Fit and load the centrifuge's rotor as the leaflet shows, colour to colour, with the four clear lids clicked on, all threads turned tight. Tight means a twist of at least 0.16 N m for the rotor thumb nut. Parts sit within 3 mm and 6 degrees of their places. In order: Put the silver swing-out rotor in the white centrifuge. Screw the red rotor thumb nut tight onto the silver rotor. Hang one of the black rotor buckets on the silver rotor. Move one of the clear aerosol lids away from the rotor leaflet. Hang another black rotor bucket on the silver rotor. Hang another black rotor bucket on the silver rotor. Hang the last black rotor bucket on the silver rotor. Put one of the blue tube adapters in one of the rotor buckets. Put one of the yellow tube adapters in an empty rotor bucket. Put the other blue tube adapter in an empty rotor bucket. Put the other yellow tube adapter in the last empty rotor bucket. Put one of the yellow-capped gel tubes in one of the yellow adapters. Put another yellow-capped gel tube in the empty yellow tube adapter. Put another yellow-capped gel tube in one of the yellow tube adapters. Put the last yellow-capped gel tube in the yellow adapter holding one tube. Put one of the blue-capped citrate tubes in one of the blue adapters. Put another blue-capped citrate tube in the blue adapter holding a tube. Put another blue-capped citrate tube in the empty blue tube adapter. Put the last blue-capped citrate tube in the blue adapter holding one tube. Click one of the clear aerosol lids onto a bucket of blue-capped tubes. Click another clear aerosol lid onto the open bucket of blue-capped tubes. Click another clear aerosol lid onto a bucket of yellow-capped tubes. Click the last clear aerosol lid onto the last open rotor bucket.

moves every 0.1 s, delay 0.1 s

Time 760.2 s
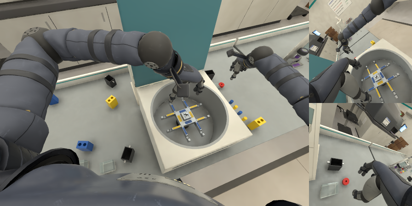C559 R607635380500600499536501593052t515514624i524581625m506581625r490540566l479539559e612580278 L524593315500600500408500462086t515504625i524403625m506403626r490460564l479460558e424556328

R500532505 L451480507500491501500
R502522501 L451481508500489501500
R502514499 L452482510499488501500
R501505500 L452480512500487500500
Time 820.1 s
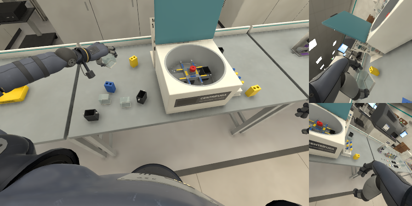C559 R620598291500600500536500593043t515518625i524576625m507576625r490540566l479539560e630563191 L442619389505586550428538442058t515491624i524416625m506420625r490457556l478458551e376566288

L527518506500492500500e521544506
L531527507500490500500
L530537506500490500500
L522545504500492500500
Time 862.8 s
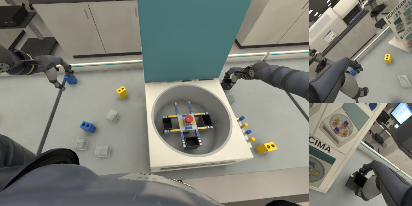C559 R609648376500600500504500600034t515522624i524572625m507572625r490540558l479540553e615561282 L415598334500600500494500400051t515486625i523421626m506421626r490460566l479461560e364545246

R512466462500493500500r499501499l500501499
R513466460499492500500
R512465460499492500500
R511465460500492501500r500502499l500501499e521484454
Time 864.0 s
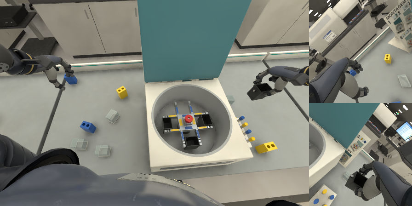C559 R607605330500600500481500598034t515522624i524572625m507572625r490543556l478542551e638545232 L415597335500600500494500400051t515486625i523421626m506421626r490460566l479461560e364545246

R447489499500504500500e496487524
R447490500499505501500e493486531
R447491500499505501500e490486536
R447491500500504500500e487485539
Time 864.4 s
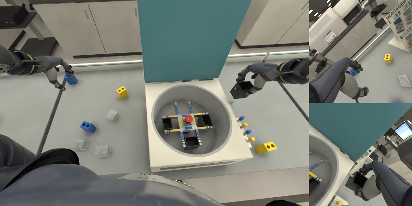C559 R584600328500600500486500599034t515522624i524572625m507572625r490543556l478542551e637540241 L415598334500600500494500400051t515486625i523421626m506421626r490460566l479461560e364545246

R446492500500503500500e483485543
R446493501e479486545
R447495502e474488546
R447498502e471489545
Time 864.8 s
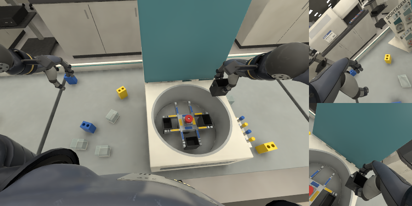C559 R560596329500600500491500600034t515522624i524572625m507572625r490543556l478542551e629533260 L415598334500600500494500400051t515486625i523421626m506421626r490460566l479461560e364545246

R448503502e468492544
R457517502e470503539
R468532501e475515533
R483540500500499501500e484524522
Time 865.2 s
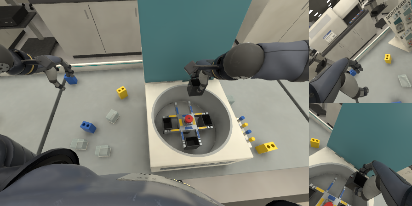C559 R539599329500600500491500600034t515522624i524572625m507572625r490543556l478542551e616531279 L415598334500600500494500400051t515486625i523421626m506421626r490460566l479461560e364545246

R495541500e493525512
R500534499
R501524499501500500500
R501513500
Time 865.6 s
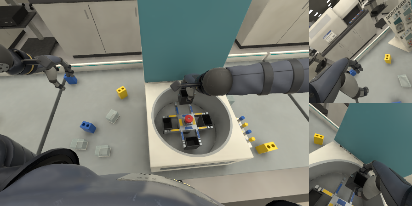C559 R534617330499600499490500599034t515522624i524572625m507572625r490543556l478542551e611542286 L415597334500600500494500400051t515486625i523421626m506421626r490460566l479461560e364545246

R500505500
hold
hold
hold
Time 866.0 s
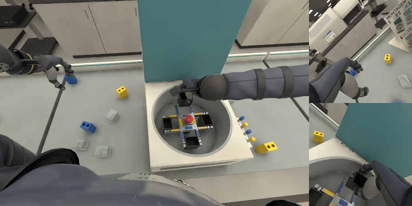C559 R534619330500600500490500599034t515522624i524572625m507572625r490543556l478542551e611543286 L415598334500600500494500400051t515486625i523421626m506421626r490460566l479461560e364545246

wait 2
R500501500
R500503500500501500500
R500503499
R500503499500501500500
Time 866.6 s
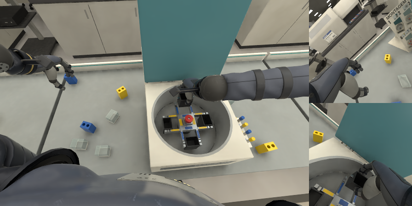C559 R534620330500600500491500600034t515522624i524571625m507572625r490543556l478542551e611544286 L415598334500600500494500400051t515486625i523421626m506421626r490460566l479461560e364545246

R500504500
R500505500
R500505500
R500505500
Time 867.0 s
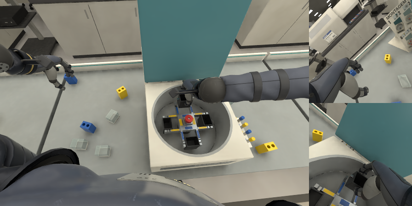C559 R534622330500600500491500600034t515522624i524571625m507572625r490543556l478542551e611545287 L415598334500600500494500400051t515486625i523421626m506421626r490460566l479461560e364545246

R500505500
R500504500
R501504500
R501505499
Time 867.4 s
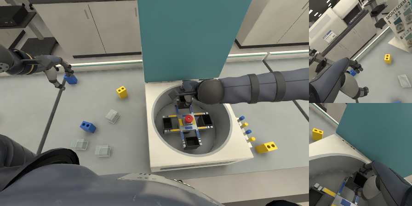C559 R534624330500600500491500600034t515522624i524571625m507572625r490543556l478542551e611547287 L415598334500600500494500400051t515486625i523421626m506421626r490460566l479461560e364545246

R500506499
R500505500
R500505500e500500501
R500505500e500499501
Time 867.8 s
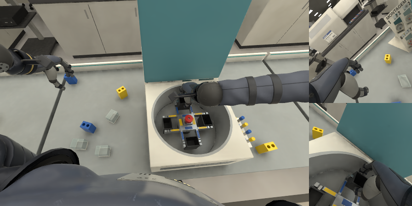C559 R534627330500600500491500600034t515522624i524572625m507572625r490543556l478542551e610549287 L415598334500600500494500400051t515486625i523421626m506421626r490460566l479461560e364545246

R500505500
R500505500
R500504500
R500505500
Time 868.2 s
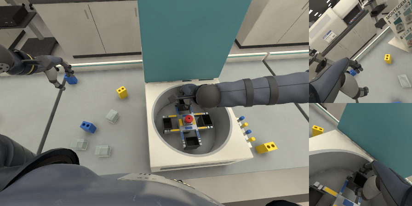C559 R534629330500600500491500600034t515522624i524571625m507572625r490543556l478542551e610550288 L415598334500600500494500400051t515486625i523421626m506421626r490460566l479461560e364545246

R500505499
R500505499
R501505500
R501505500
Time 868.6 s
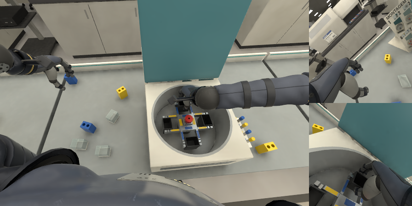C559 R534632329500600500491500600034t515522624i524571625m507572625r490543556l478542551e610551288 L415598334500600500494500400051t515486625i523421626m506421626r490460566l479461560e364545246

R500505500
R500505500
R500505500
R500505500
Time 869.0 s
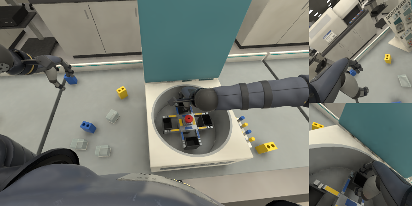C559 R534634330500600500491500600034t515522624i524571625m507572625r490543556l478542551e609553288 L415598334500600500494500400051t515486625i523421626m506421626r490460566l479461560e364545246

R500504500
R500504499
R500505499
R500505500
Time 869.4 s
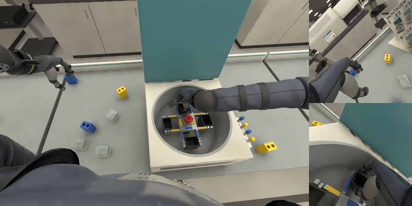C559 R534636330500600500491500600034t514522624i524572625m507572625r490543556l478542551e609555288 L415598334500600500494500400051t515486625i523421626m506421626r490460566l479461560e364545246

R500503500
R500499500
hold
R500500500
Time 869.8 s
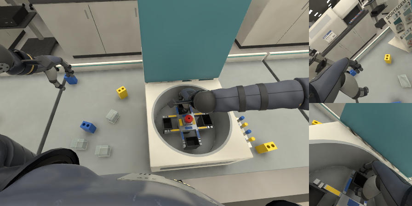C559 R534637330500600500491500600034t514522624i524571625m507572625r490543556l478542551e609556288 L415598334500600500494500400051t515486625i523421626m506421626r490460566l479461560e364545246

hold
Rm499487496
hold
Rt503524494i498487497m499488497 L500500501t500501500i500499500m500499500
R500500499t501510498i499495499m500495499 L495504509500498500500
R500499498t500499500i500501500m501500500 L489510519500495500500
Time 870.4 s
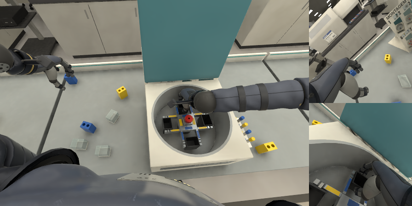C559 R534637330500600500491500600035t514522624i524572625m506572625r490543556l478542551e609556288 L414598335500600500494500400051t515486625i523420626m506420626r490460566l479461560e364545246

R500498498t500498500i500502500m500502500 L482515528500493500500
R500497497t500497500i500502500m500502500 L476518534500493500500
R500489497t500496500i500503500m500503499 L472518537500493500500
R501480498t500493500i500506500m500505499r500498503l501498502 L470517537501494500500
